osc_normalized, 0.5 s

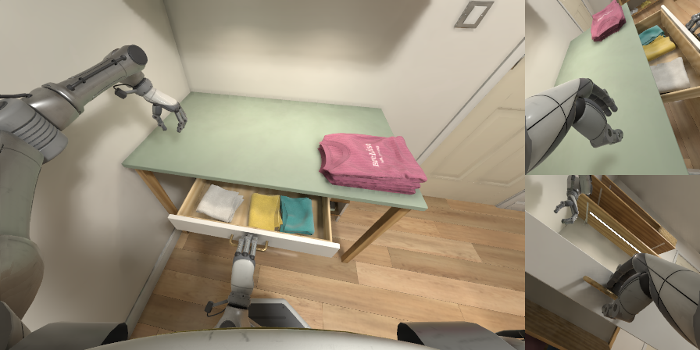R 367 55 686, 86 -15 -49, 49 -8 87, 35, tips 14 25 134, 25 75 135, 7 76 135, -11 77 131. L 751 363 903, -4 17 -99, -20 96 17, 36, tips 14 -25 134, 24 -77 135, 6 -76 135, -12 -77 131. Base. Head 0 49. Camera 132 2 1329, 66 0 -75, 0 -100 0

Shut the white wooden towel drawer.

[0.215, -0.040, 0.001, 0.000, 0.000, 0.000, 0.28, 0.000, 0.000, 0.000, 0.000, 0.007, 0.003, 0.000, 0.000, 0.000, 0.000, 0.000, 0.000, 0.000, 0.000, 0.000, 0.000, 0.000, 0.000, 0.31, 0.000, 0.000, 0.000, 0.000, 0.000, 0.000, 0.000, 0.000, 0.000, 0.000, 0.000, 0.000, 0.000, 0.000, 0.000, 0.000, 0.000]
